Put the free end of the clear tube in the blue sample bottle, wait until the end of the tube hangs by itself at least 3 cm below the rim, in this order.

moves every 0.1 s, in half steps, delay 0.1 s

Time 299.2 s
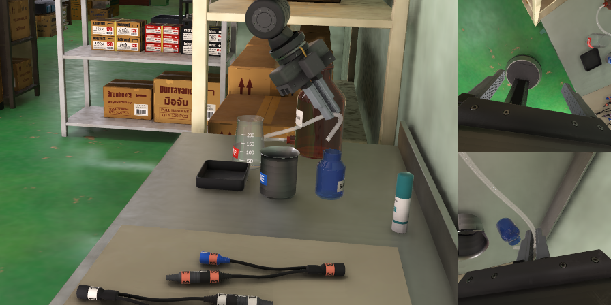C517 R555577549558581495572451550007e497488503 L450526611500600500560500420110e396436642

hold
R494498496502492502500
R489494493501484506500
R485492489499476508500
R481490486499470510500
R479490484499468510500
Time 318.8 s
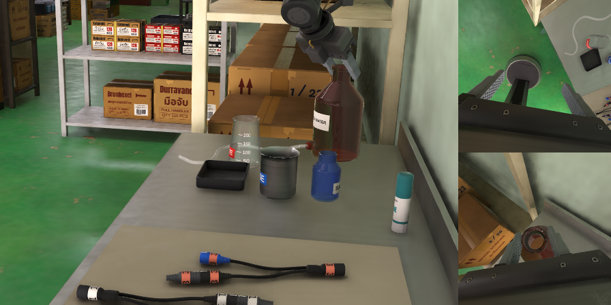C517 R568566599552571548569500427055e498494518 L450526611500600500560500420110e396436642

hold
hold
R494496497
R489486491
R477474482
R466464473
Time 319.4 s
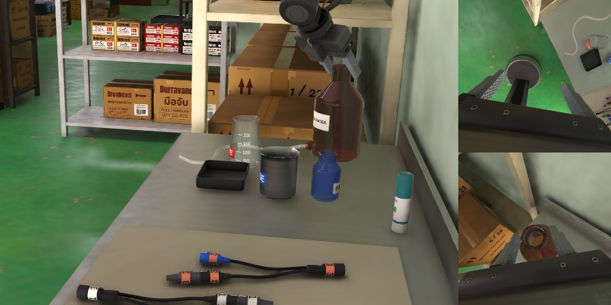C517 R567565598552571548568500427058e498493517 L450526611500600500560500420110e396436642

R454466470498500502500
R444482471496500506500e496470457
R432498474493500507500
R416508473491500509500
R404516472489500511500
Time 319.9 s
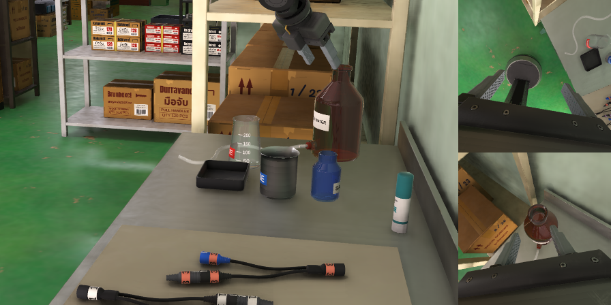C517 R553560591549574546568500427058e497486505 L450526611500600500560500420110e396436642

R396520469489500513500e496488476
R392526471489500513500e496488482
R390530471487500513500e499492494
R390534471487500515500e500494502
R390536473487500515500
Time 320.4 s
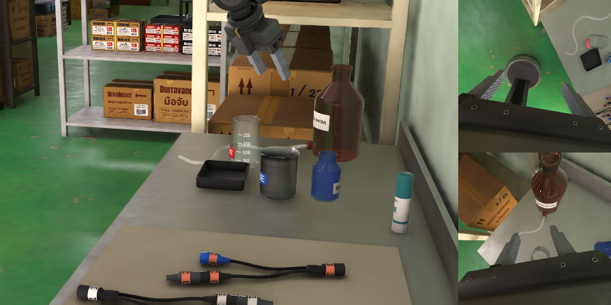C517 R526566583541582538568500427058e496484499 L450526611500600500560500420110e396436642

R396542473487500515500
R404546474489500513500
R414554475489500511500
R428562478489500511500e505520531
R445572483491500509500
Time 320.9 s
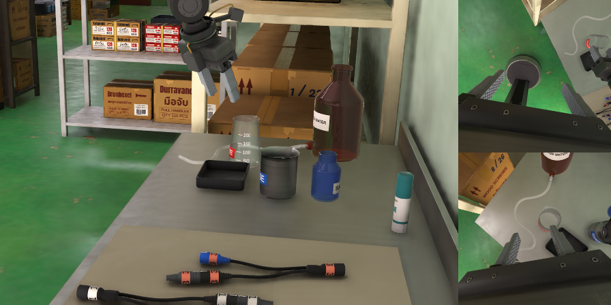C517 R502577576532590530568500427058e497486502 L450526611500600500560500420110e396436642

R463580487493500507500
R475578490496500506500
R483562492
R490540495498500502500
hold
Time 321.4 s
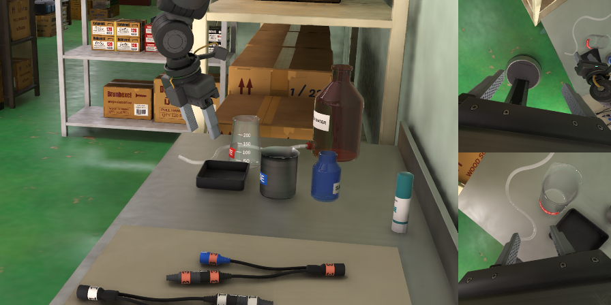C517 R494595573528593526568500427058e498497507 L450526611500600500560500420110e396436642

R498504500
hold
hold
R502510504500500500466
R505522508500498500500
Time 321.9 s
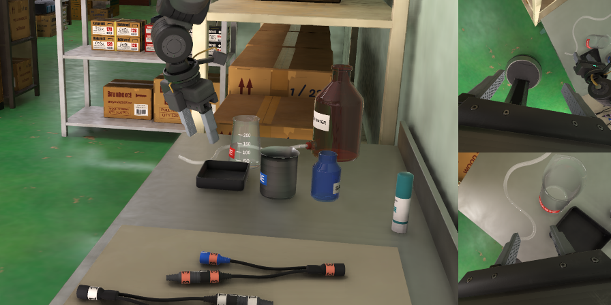C517 R494597573527593525568500427058e498498507 L450526611500600500560500420110e396436642

R507534511e501518510
R509538513502496500500e497520514
R509536513e499520510
R507532511e497524508
R505526508
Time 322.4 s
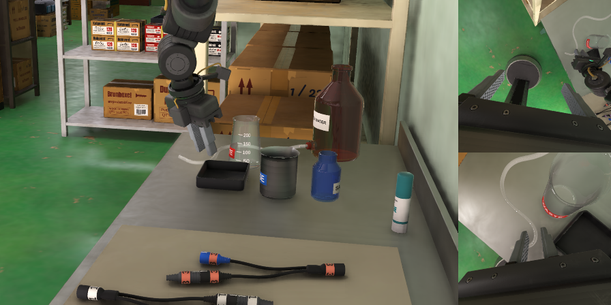C517 R496605576527593526570500428024e497503510 L450526611500600500560500420110e396436642

R505524506
R505518506
R504512504
R502506502
hold
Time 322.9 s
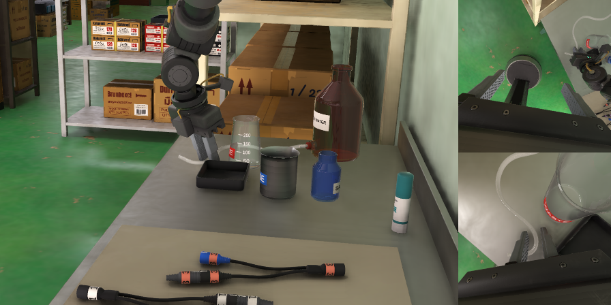C517 R498610578527593526570500428024e497507512 L450526611500600500560500420110e396436642

hold
R500500500500500500483
hold
hold
hold
hold
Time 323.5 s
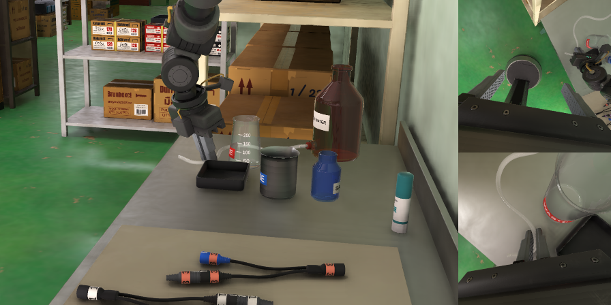C517 R498610578527593526570500428007e497507512 L450526611500600500560500420110e396436642

hold
R500500502500500500497
R500500502500500500505
hold
hold
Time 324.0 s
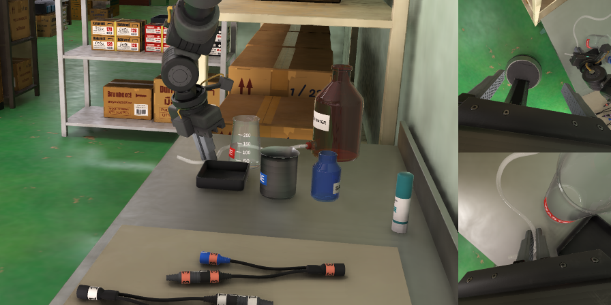C517 R498610578527593526570500428007e497507512 L450526611500600500560500420110e396436642

hold
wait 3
R505482514496496496500
R509462531493490491500
R515438554487484487500
R519424564483480485500e501440584
